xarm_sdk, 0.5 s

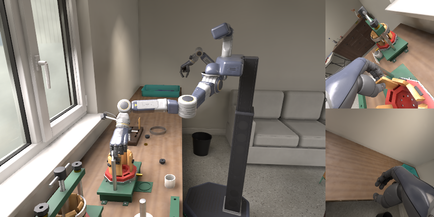R 397 -376 404, 0 0 -100, 99 -17 0, 16, tips 15 31 124, 23 63 126, 6 62 126, -10 40 66, -22 39 59. L 418 722 199, -3 0 -100, 21 -98 0, 5, tips 15 -36 124, 24 -57 125, 6 -56 125, -10 -43 56, -22 -42 51. Base. Camera -85 1499 735, 33 -89 -31, -94 -35 1
right.set_servo_cartesian([397.5, -376.3, 404.4, -180.0, 0.0, 80.2])
right.set_gripper_position(143)
right.move_thumb(15.3, 31.4, 124.1)
right.move_index(23.3, 62.7, 125.8)
right.move_middle(6.4, 62.4, 125.7)
right.move_ring(-9.8, 40.0, 66.1)
right.move_little(-21.5, 39.3, 59.2)
left.set_servo_cartesian([418.4, 722.4, 198.6, -179.8, 1.7, 11.9])
left.set_gripper_position(45)
left.move_thumb(15.1, -36.2, 124.5)
left.move_index(23.8, -56.9, 124.9)
left.move_middle(6.3, -55.8, 125.3)
left.move_ring(-10.0, -43.0, 55.5)
left.move_little(-21.9, -41.8, 50.6)
base.move(0.0, 0.0, 0.0)

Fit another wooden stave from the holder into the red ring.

right.set_servo_cartesian([397.4, -376.3, 404.4, -179.9, -0.1, 80.2])
right.set_gripper_position(139)
right.move_thumb(15.4, 31.8, 124.1)
right.move_index(23.8, 62.1, 125.3)
right.move_ring(-9.8, 40.1, 66.3)
right.move_little(-20.9, 39.0, 59.5)
left.set_servo_cartesian([421.1, 720.5, 197.3, -180.0, 1.0, 12.7])
left.set_gripper_position(0)
left.move_thumb(15.1, -50.5, 119.5)
left.move_index(22.6, -50.7, 122.6)
left.move_middle(5.7, -47.1, 120.8)
left.move_ring(-10.2, -43.3, 55.3)
left.move_little(-21.5, -41.8, 50.6)
base.move(0.0, 0.1, 0.0)
